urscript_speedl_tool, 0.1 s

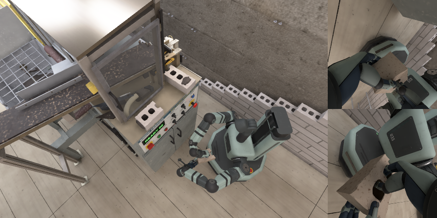R 194 1628 389, 4 99 -14, 96 0 27, 13, tips 14 26 104, 20 51 105, 7 51 105, -8 37 47. L 140 1644 375, 79 -19 58, -16 -98 -10, 61, tips 14 -3 104, 17 -78 105, 3 -76 105, -10 -79 102. Camera 2043, -8 88 46, 100 9 0

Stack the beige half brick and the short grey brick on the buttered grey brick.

speedl(in_tool([-0.012, -0.007, -0.078, 0.00, 0.00, 0.00]), a=5) # right
rq_move(255) # right
set_thumb([0.000, 0.000, 0.000]) # right
set_index([0.000, 0.000, 0.000]) # right
set_middle([0.000, 0.000, 0.000]) # right
set_ring([0.000, 0.000, 0.000]) # right
speedl(in_tool([-0.002, 0.089, 0.007, 0.00, 0.00, 0.00]), a=5) # left
rq_move(107) # left
set_thumb([0.000, 0.000, 0.000]) # left
set_index([0.000, 0.000, 0.000]) # left
set_middle([0.000, 0.000, 0.000]) # left
set_ring([0.000, 0.000, 0.000]) # left
